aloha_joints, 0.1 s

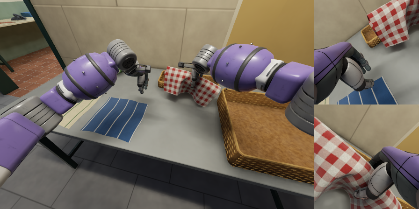R joints 119 10 -99 55 51 -54 65, 752 -33 135, 20 -2 -98, 98 -5 20, 54, tips 21 11 125, 20 80 126, 4 80 126, -13 79 121. L joints 87 41 -46 97 43 -84 39, 619 201 133, 0 0 -100, -100 0 0, 22, tips 15 -28 124, 21 -65 126, 4 -65 125, -12 -66 122. Torso joints 386. Base. Head 14 43. Camera 181 20 470, 71 18 -68, 25 -97 0
[1.523, 0.710, -0.808, 1.695, 0.750, -1.460, 0.683, 0.23, 0.015, -0.028, 0.124, 0.021, -0.065, 0.126, 0.004, -0.065, 0.125, -0.012, -0.066, 0.122, 2.084, 0.179, -1.729, 0.968, 0.896, -0.948, 1.139, 0.56, 0.021, 0.011, 0.125, 0.020, 0.080, 0.126, 0.004, 0.080, 0.126, -0.013, 0.079, 0.121, 0.386, 0.000, 0.000, 0.000, 0.251, 0.752]

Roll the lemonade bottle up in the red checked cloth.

[1.522, 0.711, -0.808, 1.697, 0.750, -1.460, 0.684, 0.24, 0.015, -0.027, 0.124, 0.021, -0.065, 0.126, 0.004, -0.066, 0.126, -0.012, -0.065, 0.121, 2.126, 0.203, -1.709, 0.997, 0.949, -0.955, 1.066, 0.41, 0.020, 0.063, 0.106, 0.020, 0.050, 0.118, 0.004, 0.062, 0.121, -0.012, 0.073, 0.120, 0.386, 0.000, 0.000, 0.000, 0.251, 0.751]
